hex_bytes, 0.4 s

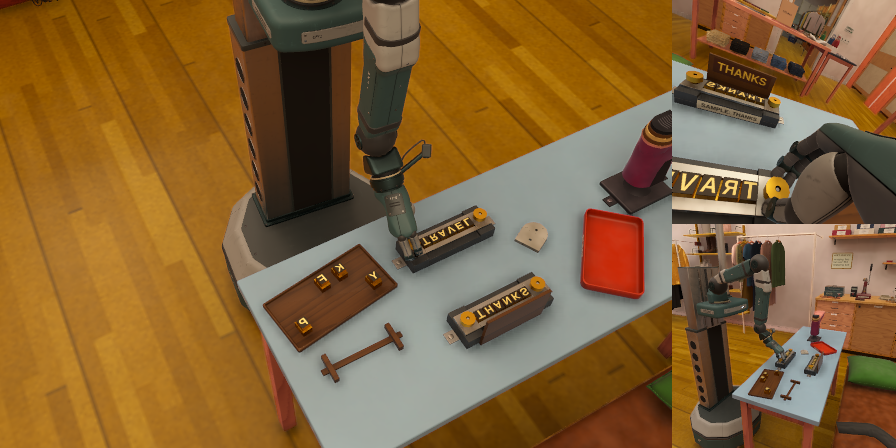R 146 1124 781, 28 96 1, 5 0 -100, 20, tips 15 28 124, 23 63 125, 6 63 124. Camera 1894, -1 80 59, 100 1 0

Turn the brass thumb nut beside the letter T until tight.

7FF7FA80481670B6ADB897C369786380F8CE8368068B4828
